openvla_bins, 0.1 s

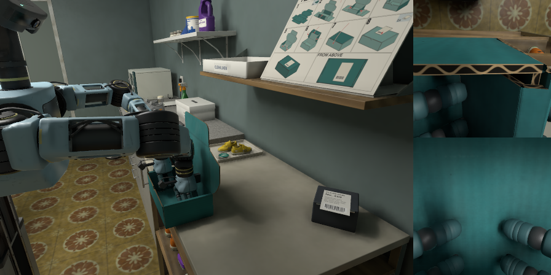R -68 248 911, 4 94 33, -38 -29 88, 32, tips 19 -24 109, 19 24 109, -19 24 109, -19 -24 109. L -167 197 1032, 2 92 38, -39 -35 85, 24, tips 19 21 108, 19 -19 107, -19 -19 107, -19 21 108. Base. Camera 1403, -4 -94 -33

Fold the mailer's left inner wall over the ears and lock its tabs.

128 128 128 128 128 128 76 128 128 128 128 128 128 128 128 128 128 128 128 128 128 129 128 128 128 15 128 128 128 128 128 128 128 128 128 128 127 127 128 128 128
